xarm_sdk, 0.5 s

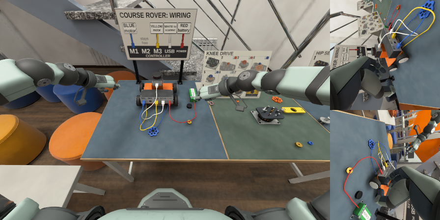R 522 -178 173, 49 0 -87, 2 100 0, 11, tips 14 23 91, 14 56 91, 5 36 62, -8 34 56. L 564 264 198, 48 23 -85, -43 90 0, 11, tips 14 -23 91, 14 -56 91, 6 -37 63, -8 -34 55. Base. Head 0 49. Camera 132 0 545, 66 0 -75, 0 -100 0
right.set_servo_cartesian([522.1, -178.4, 172.5, 179.7, 29.1, 179.0])
right.set_gripper_position(112)
right.move_thumb(13.9, 23.0, 90.8)
right.move_index(14.4, 56.1, 91.4)
right.move_middle(5.2, 36.2, 62.4)
right.move_ring(-8.4, 34.2, 55.5)
left.set_servo_cartesian([564.2, 264.3, 197.6, 179.9, 31.9, -154.8])
left.set_gripper_position(118)
left.move_thumb(13.9, -22.6, 90.6)
left.move_index(14.4, -56.0, 91.4)
left.move_middle(5.5, -36.8, 62.7)
left.move_ring(-8.3, -33.9, 55.5)
base.move(0.0, 0.0, 0.0)
head.move(0.0, 48.7)

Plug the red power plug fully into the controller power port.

finish()
